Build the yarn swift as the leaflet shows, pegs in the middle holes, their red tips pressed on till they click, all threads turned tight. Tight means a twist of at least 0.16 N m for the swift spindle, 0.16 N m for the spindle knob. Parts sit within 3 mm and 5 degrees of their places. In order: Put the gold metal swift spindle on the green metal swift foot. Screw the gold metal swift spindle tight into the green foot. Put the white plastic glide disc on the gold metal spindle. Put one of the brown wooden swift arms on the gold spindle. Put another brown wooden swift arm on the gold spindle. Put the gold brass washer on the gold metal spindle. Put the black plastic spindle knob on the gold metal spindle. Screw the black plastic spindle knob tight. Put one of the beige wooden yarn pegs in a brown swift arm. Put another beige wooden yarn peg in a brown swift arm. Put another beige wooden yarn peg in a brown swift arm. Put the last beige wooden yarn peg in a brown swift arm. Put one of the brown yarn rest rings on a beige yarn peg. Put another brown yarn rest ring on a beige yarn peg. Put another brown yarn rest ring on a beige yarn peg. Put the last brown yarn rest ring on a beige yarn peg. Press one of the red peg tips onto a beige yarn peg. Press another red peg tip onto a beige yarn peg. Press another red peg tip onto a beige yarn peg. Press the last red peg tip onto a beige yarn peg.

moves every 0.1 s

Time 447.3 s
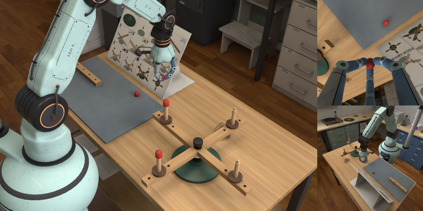C541 R506718550500600500546500589016t500484645i514508646m486507646e453606503

R550481458499516499500
R550481458499515500500
R550481458499515500500
R550481458499515499500
R549481458500515499500
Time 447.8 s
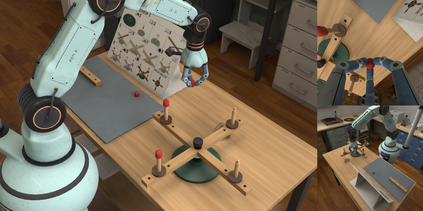C541 R533708527500600500569500572016t500484645i514508646m486507646e463607493

R549482459500515500500
R550482458499515500500
R550485458499514499500
R547490460499513499500
R538500467499510499500
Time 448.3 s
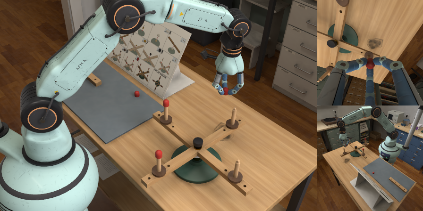C541 R560700505500600500586501551016t500484645i514508646m486507646e477615484

R530509475500508499500
R517512486500505499500
R507511495500503500500
R501507499
R500503500
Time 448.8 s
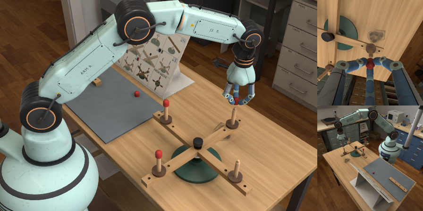C541 R566705500499600500589501545016t500484645i514508646m486507646e484622481

R500501500499500499500
hold
hold
hold
hold
R500503501
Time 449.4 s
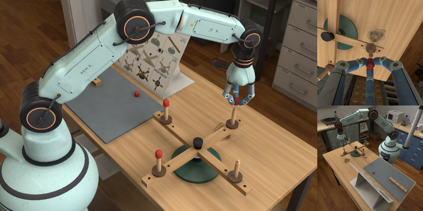C541 R566705500500600499589500545016t500484645i514508646m486507646e484622482

R500507502
R500508502
R500508501
R500509500
R500509500
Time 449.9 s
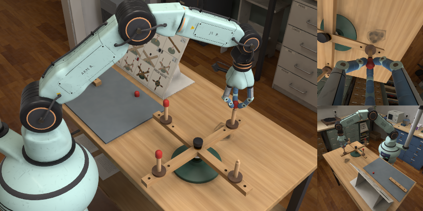C541 R566710500500600499589500545016t500484645i514508646m486507646e485623482

R502509502499500503500
R504509503497500505500
R504507503497500503500
hold
R499501500
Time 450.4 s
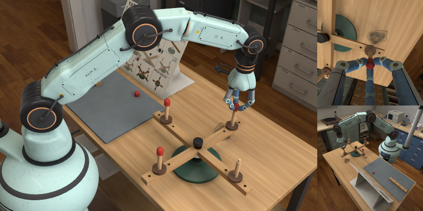C541 R567713501496600496589506545016t500484645i514508646m486507645e489628484

hold
hold
hold
Rt500514493m517490490
R500503500t500522487i473484480m526485482
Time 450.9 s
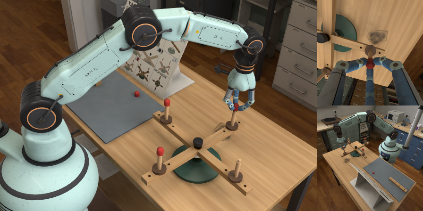C541 R567713501496600496589506545016t500484645i514508646m486507645e488628484

R500507500t500526483i467481473m532482475
R500509500t500527482i467480472m532482474
R500510500t500526483
R500510500
R500511500
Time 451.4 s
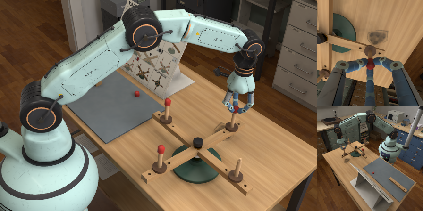C541 R567716501496600496589505545014t500485644i514509645m487507645e489629484

R500510500
R500509500
hold
hold
hold
R500502499t500513493i481488488m518490489
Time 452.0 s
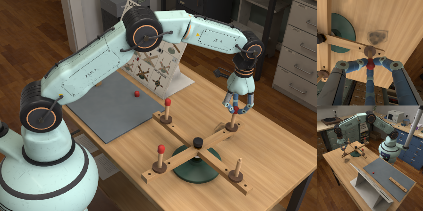C541 R567717501496600496589505545014t500485644i514509645m487508645e489630484

R499497499t500499500i499500500m501500500
R498494498501500499500t500498500i502501500m498501500
R497492498502500497500t500497500i503502500m497502500
R497493498502500497500t500495500i505503500m495503500
R498496499502500499500t500493501i506503500m493504500
